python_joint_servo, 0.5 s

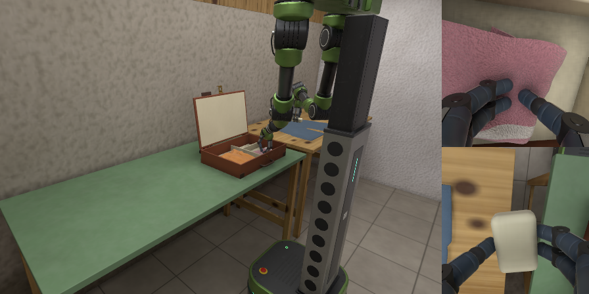R joints 40 1 109 -25 -78 -142, 385 -535 202, -1 0 -100, -18 98 0, 41, tips 0 -29 145, 12 29 147, -12 30 146. L joints -60 22 50 -51 -56 -97, 432 -204 39, 14 0 -99, 99 0 14, 6, tips 0 12 146, 12 -11 147, -12 -11 146. Torso joints 780. Base. Camera -458 1186 665, 63 -69 -35, -73 -68 2
right.servo_j([0.694, 0.018, 1.895, -0.440, -1.364, -2.476])
right.gripper.move(0.041)
right.move_thumb(0.000, -0.029, 0.145)
right.move_index(0.012, 0.029, 0.147)
right.move_middle(-0.012, 0.030, 0.146)
left.servo_j([-1.040, 0.388, 0.879, -0.888, -0.981, -1.690])
left.gripper.move(0.006)
left.move_thumb(0.000, 0.012, 0.146)
left.move_index(0.012, -0.011, 0.147)
left.move_middle(-0.012, -0.011, 0.146)
torso.move(0.780)
base.move(0.000, 0.000, 0.000)

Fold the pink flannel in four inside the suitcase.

right.gripper.move(0.026)
right.move_thumb(0.000, -0.018, 0.142)
right.move_index(0.012, 0.020, 0.145)
right.move_middle(-0.012, 0.020, 0.144)
left.servo_j([-1.030, 0.374, 0.929, -0.817, -0.984, -1.768])
left.gripper.move(0.017)
left.move_thumb(0.000, 0.016, 0.146)
left.move_index(0.012, -0.017, 0.147)
left.move_middle(-0.012, -0.017, 0.148)
